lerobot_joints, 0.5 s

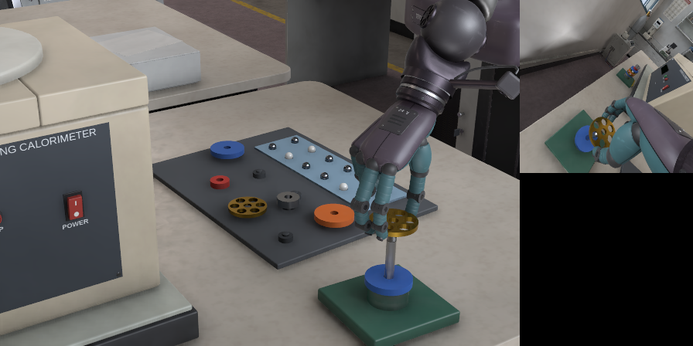R joints -64 51 -26 97 -18 5 54, 494 373 138, 0 0 -100, 96 27 0, 53, tips 15 12 124, 24 80 125, 6 81 125, -10 43 56, -22 41 51. Torso joints 727. Base. Camera 1063 1104 631, -42 -80 -43, -88 47 -1
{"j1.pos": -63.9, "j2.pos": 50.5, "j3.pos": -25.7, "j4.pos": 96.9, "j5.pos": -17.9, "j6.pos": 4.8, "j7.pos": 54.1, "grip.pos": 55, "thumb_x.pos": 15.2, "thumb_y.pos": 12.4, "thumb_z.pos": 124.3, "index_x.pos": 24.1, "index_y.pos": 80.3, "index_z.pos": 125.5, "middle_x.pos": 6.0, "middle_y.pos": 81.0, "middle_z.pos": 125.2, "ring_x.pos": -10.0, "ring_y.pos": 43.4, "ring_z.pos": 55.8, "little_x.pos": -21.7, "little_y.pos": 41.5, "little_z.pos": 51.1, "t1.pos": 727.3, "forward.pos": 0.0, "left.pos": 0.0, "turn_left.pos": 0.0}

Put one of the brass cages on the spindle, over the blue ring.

{"j1.pos": -64.1, "j2.pos": 52.2, "j3.pos": -26.0, "j4.pos": 96.5, "j5.pos": -17.5, "j6.pos": 3.6, "j7.pos": 54.5, "grip.pos": 40, "thumb_x.pos": 16.1, "thumb_y.pos": 27.4, "thumb_z.pos": 122.3, "index_x.pos": 22.8, "index_y.pos": 72.0, "index_z.pos": 124.5, "middle_x.pos": 5.9, "middle_y.pos": 73.5, "middle_z.pos": 123.3, "ring_x.pos": -10.1, "ring_y.pos": 43.7, "ring_z.pos": 55.6, "little_x.pos": -21.0, "little_y.pos": 40.7, "little_z.pos": 52.0, "t1.pos": 727.3, "forward.pos": -0.1, "left.pos": -0.2, "turn_left.pos": 0.0}
